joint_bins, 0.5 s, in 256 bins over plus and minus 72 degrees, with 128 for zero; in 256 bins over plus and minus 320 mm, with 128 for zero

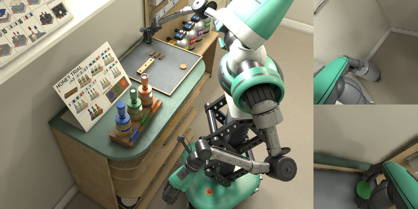R joints 74 72 -112 54 66 -34 74, 430 -716 824, 0 0 -100, 43 -90 0, 35, tips 15 22 124, 24 71 125, 6 72 125, -10 40 62, -21 39 56. L joints -24 41 34 132 29 -86 38, 350 454 970, -1 1 -100, -82 -57 0, 96, tips 15 12 123, 21 -106 124, 4 -106 125, -12 -107 122, -28 -104 102. Torso joints 322. Base. Camera 448 1001 2083, -3 -67 -74, -100 5 -1

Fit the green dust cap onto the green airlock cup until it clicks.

133 133 130 135 125 123 127 53 128 128 128 128 128 128 128 128 128 128 128 127 128 129 127 128 128 128 128 128 128 128 255 128 128 128 128 128 128 128 128 128 128 128 128 128 128 128 128 128 128 128
